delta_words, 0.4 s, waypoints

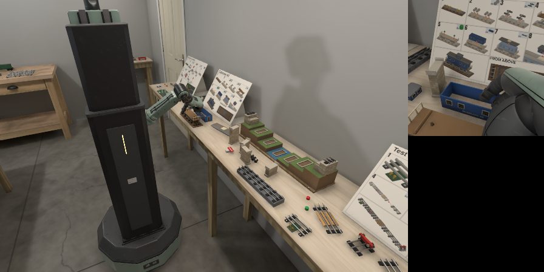R -88 611 1423, -25 85 46, 90 2 44, 83, tips 20 -13 147, 20 125 148, 8 52 89, -13 48 79. Base. Camera 692, -1 50 87, 100 1 0

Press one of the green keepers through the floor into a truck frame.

R left 25 up 4 away 39 tipnear 2 cw 3 tipright 1 close 21t500515501i500484502m500500500r500500500 B500500500
